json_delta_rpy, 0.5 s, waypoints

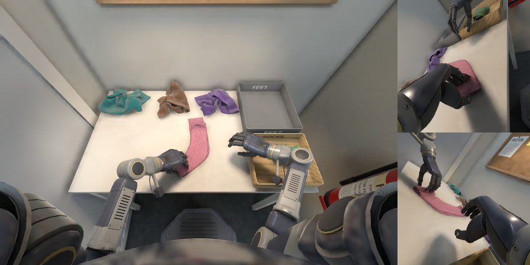R 407 -159 883, 29 50 -82, 42 71 57, 45, tips 15 16 124, 21 77 125, 4 77 125, -12 77 121, -28 79 109. L 342 86 830, 8 -12 -99, -59 79 -15, 36, tips 15 -21 124, 21 -72 125, 4 -72 126, -13 -73 121, -28 -75 109. Base. Head 0 58. Camera 101 0 1508, 53 0 -85, 0 -100 0

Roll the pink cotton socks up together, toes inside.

{"right": {"position": {"x": -0.2, "y": -0.1, "z": 0.3}, "rotation": {"roll": -0.1, "pitch": 0.2, "yaw": 0.0}, "thumb": {"thumb_x": 0.0, "thumb_y": 0.1, "thumb_z": 0.0}, "index": {"index_x": -0.7, "index_y": -0.1, "index_z": 0.6}, "middle": {"middle_x": -0.1, "middle_y": 0.0, "middle_z": -0.1}, "ring": {"ring_x": 0.0, "ring_y": 0.1, "ring_z": 0.0}, "little": {"little_x": 0.1, "little_y": 0.1, "little_z": 0.0}}, "left": {"position": {"x": 0.0, "y": 0.0, "z": -12.0}, "rotation": {"roll": 0.2, "pitch": 0.2, "yaw": 0.0}, "thumb": {"thumb_x": 0.1, "thumb_y": -0.7, "thumb_z": 0.0}, "index": {"index_x": 0.0, "index_y": 0.4, "index_z": 0.0}, "middle": {"middle_x": 0.0, "middle_y": -0.6, "middle_z": -0.3}, "ring": {"ring_x": 0.0, "ring_y": 0.4, "ring_z": 0.0}, "little": {"little_x": 0.1, "little_y": 0.4, "little_z": 0.0}}, "base": {"forward": -0.8, "left": -0.1, "turn_left": 0.0}, "head": {"pan": 0.2, "tilt": -0.1}}
